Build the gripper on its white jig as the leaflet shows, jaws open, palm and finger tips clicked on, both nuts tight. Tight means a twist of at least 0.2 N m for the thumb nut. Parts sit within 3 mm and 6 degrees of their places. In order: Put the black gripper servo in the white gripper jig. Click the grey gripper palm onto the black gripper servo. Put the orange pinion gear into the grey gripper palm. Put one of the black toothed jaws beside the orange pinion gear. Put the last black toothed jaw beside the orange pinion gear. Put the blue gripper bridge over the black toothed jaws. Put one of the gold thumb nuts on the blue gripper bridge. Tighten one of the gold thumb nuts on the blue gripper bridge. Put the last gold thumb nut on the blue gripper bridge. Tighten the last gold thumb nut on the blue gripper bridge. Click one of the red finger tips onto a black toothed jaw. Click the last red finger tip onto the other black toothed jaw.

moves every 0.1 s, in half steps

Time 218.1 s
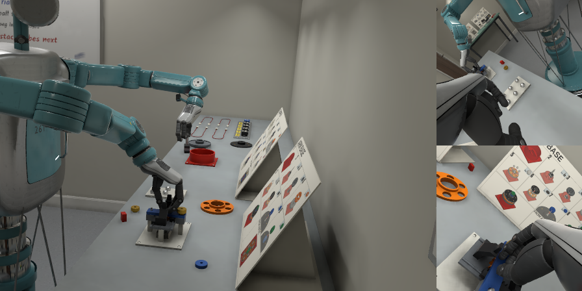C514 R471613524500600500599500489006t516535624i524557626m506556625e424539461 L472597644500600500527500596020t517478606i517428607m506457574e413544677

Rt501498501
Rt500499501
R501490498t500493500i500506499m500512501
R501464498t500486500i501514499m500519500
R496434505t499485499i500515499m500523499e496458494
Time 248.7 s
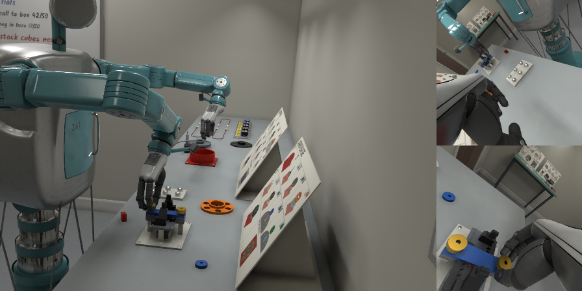C514 R461612525500600500462500407021t515528624i524564626m506564625e450535489 L493597657500600500528500596020t517478606i517428607m506457574e435543690

R500500500500534500500t502518495i498492498m500493497e500502500
R502502501500570500500t504532487i497486494m499486493
R502502501500594500500t505535484i497483493m499484492
R500500500500602500500t505533485i498483493m499483492e490518469
R501500498500602500500t505532486
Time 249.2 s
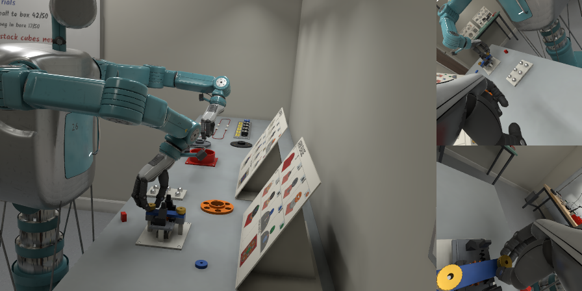C514 R461612525500600500415500448016t514532624i524563625m506563625e449538485 L494597657500600500528500596020t517478606i517428607m506457574e435543690

R501498498500600500500t505531487i497483494m499484493e480510450
R501500498502600501500t505529488i496485495m499485494
R500500500502602501500t505525490i497487496m499487495e468504435
R500500500500602500500t505522492i498488496m500489496
R500500500500600500500t504519494i498490497m501490497e456498429
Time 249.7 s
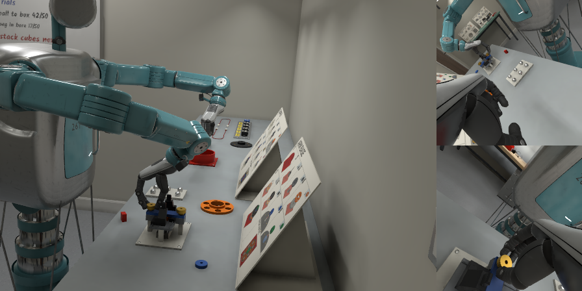C514 R461612525500600500408500538016t514531624i524563625m505563625e441540470 L494597657500600500528500596020t517478606i517428607m506457574e435543690

R499500497500600500500t503517495i498491497m501491497
R499500497500602500500t503515496m500492497e443492428
R501500498500602500500t503514496i498492498m500493497
R501502498501600498500t503514496i498493498e440482442
R499502497501592498500m500493497
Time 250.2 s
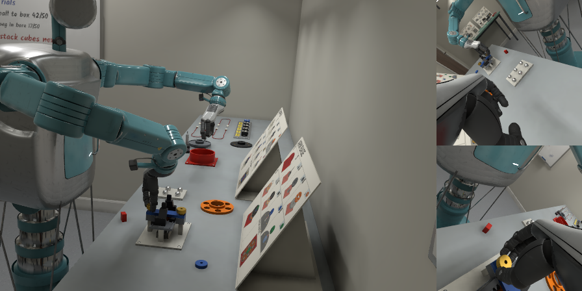C514 R461612525500600500476500597018t515530624i524563625m506563625e427538453 L493597657500600500528500596020t517478606i517428607m506457574e435543690

R499502497500582500500t502515495i498491497
R500502500500572500500t502517495i498490497m499491497e478462486
R500500500500544500500t503518494m499491496
R500500500502516501500t503520493i498489496m500490496
hold
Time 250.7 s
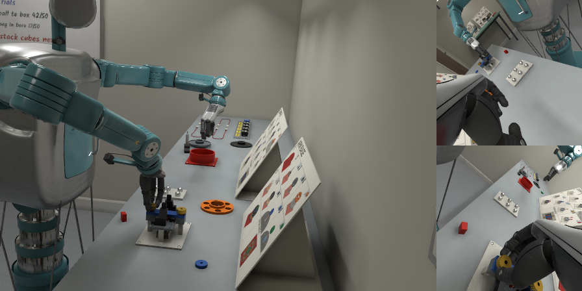C514 R461612525500600500526500596017t515531624i524563625m506563625e421531448 L493597657500600500528500596020t517478606i517428607m506457574e435543690

Rt503521493
Rt502516495i498491498m499493497
R500500500498496499500t500505498i499497499m500497499
R500500500498486499500t500499500i500501500m500501500
R501500498500458500500t500499500i500501500m500501500
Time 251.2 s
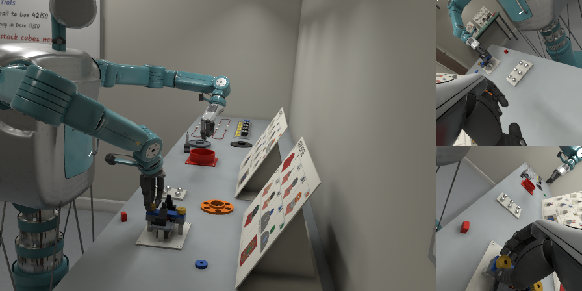C514 R461612524500600499518501598020t516529624i524565625m506564625e421532448 L493597657500600500528500596020t517478606i517428607m506457574e435543690

R500500500500428500500t500499500i500502500m500502500
R500498500500408500500t500498500i500502500m500503500
R500496500500394500500t500497500i500502500m500503500
R501496503502386501500e567516567
R501498503500384500500
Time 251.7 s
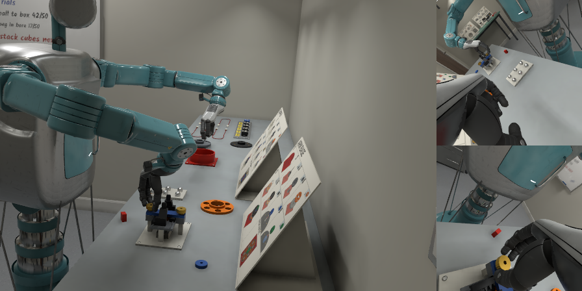C514 R461611525500600501433499575026t516526624i524568626m506568625e432540458 L493597657500600500528500596020t517478606i517428607m506457574e435543690

R501500503498384499500e564502583
R500500500498384499500
R500500500498384499500e549492583
R502502501498382499500m500501500
R503502499499382497500e531486568
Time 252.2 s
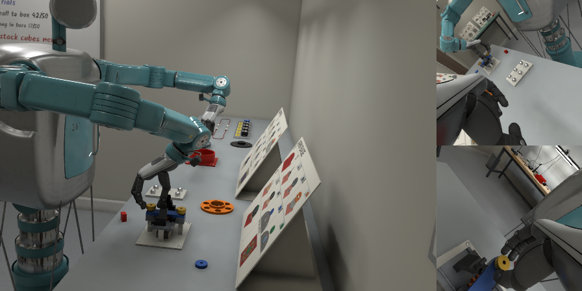C514 R461612525499600501403500477027t516526624i524568626m506568625e446540479 L494597657500600500528500596020t517478606i517428607m506457574e435544690

R500502500499384497500
R500502500499384497500e514480543
R500504500499384497500
R500504500498406499500
R500502500498450499500
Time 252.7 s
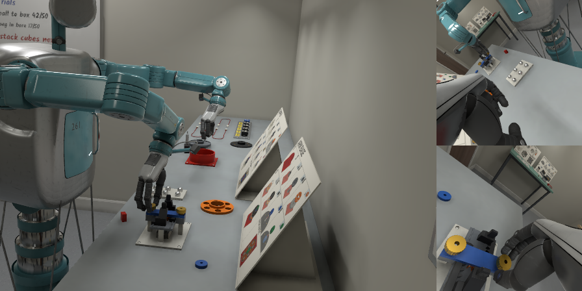C514 R460612525500600500462500407027t516526624i524568626m506569625e450536489 L493597657500600500528500596020t517478606i517428607m506457574e435543690

hold
hold
hold
R500500500500504500500t500505500i500494500m500495500
hold
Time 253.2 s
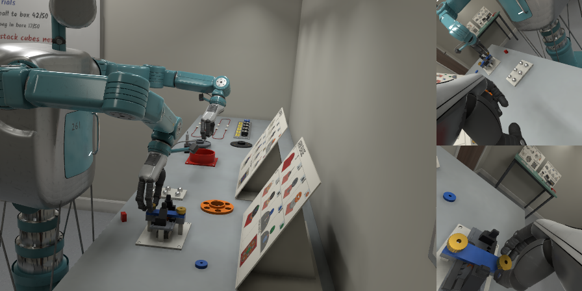C514 R461612525500600500463500407023t516528624i524565626m506566625e450536489 L493597657500600500528500596020t517478606i517428607m506457574e435543690

R500500500500506500500m500495500
R500500500500512500500t500504499i499496499m500498499
R500500500500544500500t501517495i498490497m500493497e499504496
R500500500500580500500t503529488i497485494m500487494
R502500501500598500500t504530488i497484494m499487494
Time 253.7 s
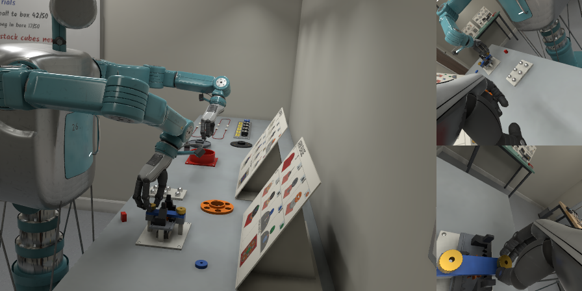C514 R461612525500600500429500430017t515531624i524562625m507563625e449537488 L494597657500600500528500596020t517478606i517428607m506457574e435544690

R501500498502602501500t504531487i497483494m499485494e489514466
R501498498502602501500t504529488
R500498500500602500500t504527489i497484494m500487494
R500500500500600500500t504524491i498487495m500489495e472508441
R500500500500600500500t503520493i498489496m500492496
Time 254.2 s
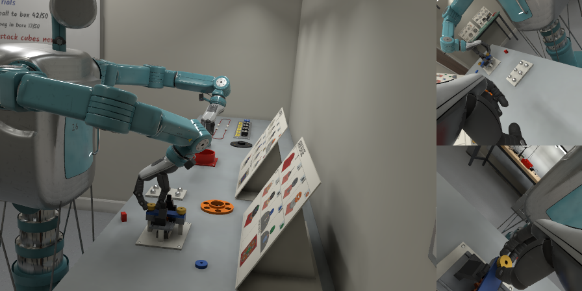C514 R461612525500600500401500516016t515531624i524562625m506563625e445541476 L494597657500600500528500596020t517478606i517428607m506457574e435543690

R501500498500600500500t503517495i498491497m500493497e459500430
R499500497500602500500t502515496m500494498
R499500497500602500500t502513496i498492498e445494427
R498500499500600500500m500494498
R501500498501600498500t503514496e438486435
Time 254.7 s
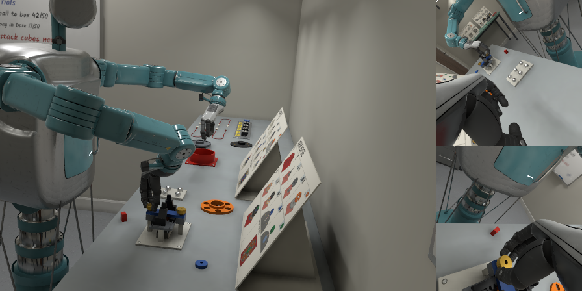C514 R461612525500600499455500589018t515530624i524563626m506564625e432540458 L493597657500600500528500596020t517478606i517428607m506457574e435543690

R501500498501600498500t503516495i499490497m500493497
R501500498501590498500t503517495m500492497e450472456
R500502500500580500500i498489496
R498500499500564500500
R498500499503534499500
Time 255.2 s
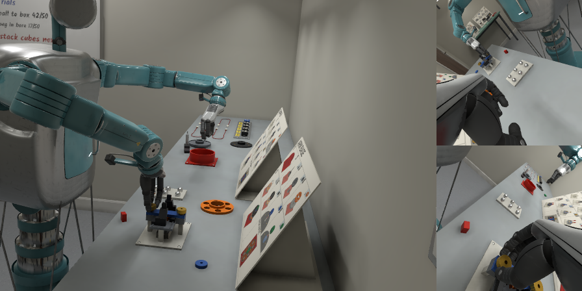C514 R461612525500600500524500597017t516530624i524562626m506563625e421533448 L493597657500600500528500596020t517478606i517428607m506457574e435544690

R500500500502510501500
Rt502518494
hold
hold
R500500500500496500500t501511497i499493498m500495498
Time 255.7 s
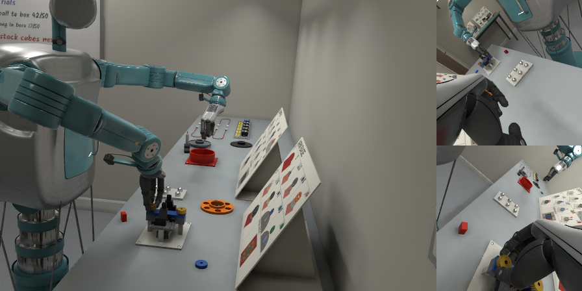C514 R461612525500600500526500597017t516530624i524562626m506563625e420533448 L493597657500600500528500596020t517478606i517428607m506457574e435544690

R500500500500488500500t500502500i500499500m500499500
R500500500498460499500t500499500i500501500m500501500
R500500500498432499500t500499500i500501500m500502500
R500498500500412500500t499498500i500502500m500502500
R500496500502396501500t500498500i500502500m500503500
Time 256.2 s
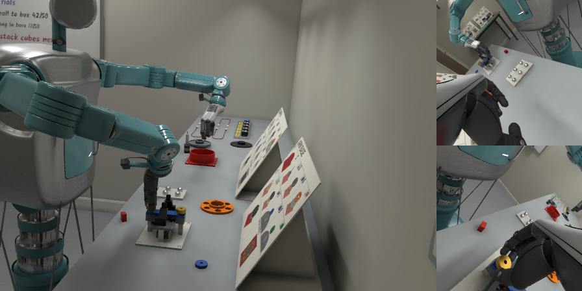C514 R461612524500600500472501596023t516528625i525565626m506566625e425539451 L494597657500600500528500596020t517478606i517428607m506457574e435544690

R502496501502386501500t500497500i499502500m500503500e567516567
R501498503500384500500t500498500
R501500503498384499500i500502500m500501500e566500583
R500502500498384499500t499500500
R502500501498384499500i500501499e547494581
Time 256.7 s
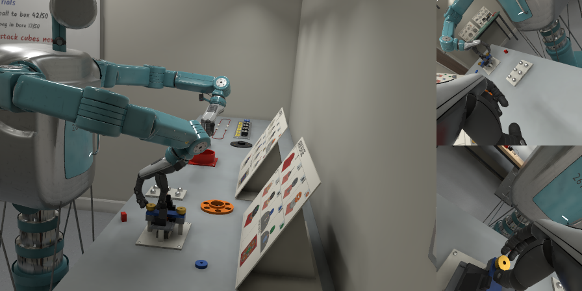C514 R461612525500600501403499523027t516526624i524568626m506568625e442541470 L494597657500600500528500596020t517478606i517428607m506457574e435544690

R502500501499382497500
R500500500499382497500e531484568
R500504500498384499500
R502504501497384497500e517480547
R500504500499384497500
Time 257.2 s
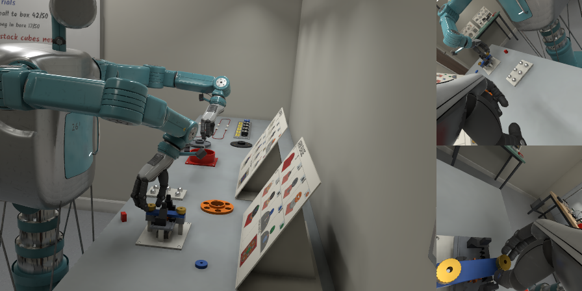C514 R461612525500600501434501425027t515526625i524568625m506568625e449538486 L494597657500600500528500596020t517478606i517428607m506457574e436544690

R500502500498400499500
R500502500498446499500
R500500500500484500500
hold
hold
R500500500500502500500t500505500i500497500m500496500
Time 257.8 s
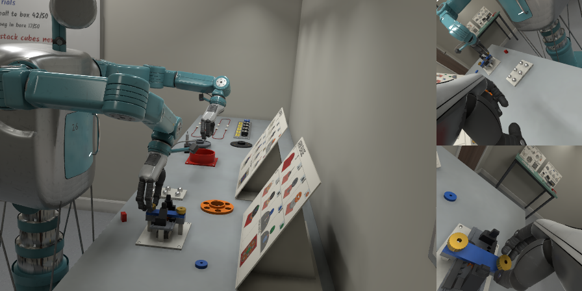C514 R461612525500600500464500407027t515526625i524568625m506568625e450536489 L494597657500600500528500596020t517478606i517428607m506457574e435544690

R500500500500504500500t500506500i500496500m500495500
R500500500500506500500m500495500
R500500500501514498500t500500499i500496500m500500499e500496500
R500502500501546498500t501508497i499497499m500496498
R500502500500580500500t503523492i498491497m499489496
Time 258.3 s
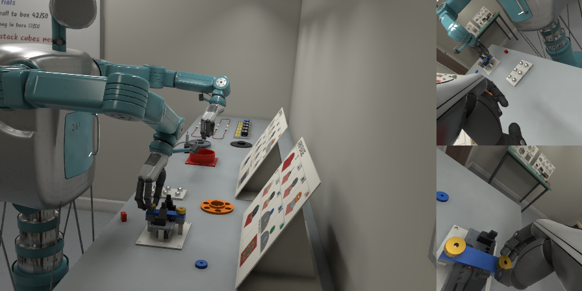C514 R461612525501600500449501414021t515529624i524564625m506565625e450537488 L493597657500600500528500596020t517478606i517428607m506457574e435544690

R501500498499598502500t504536485i498485495m499483493e493518478
R501500498500600500500t505538482i498483494m499482492
R501500498500600500500i497482493m499482491
R498500499502602501500t505535483e479510448
R498500499502602501500t505532485i497484494m500483492
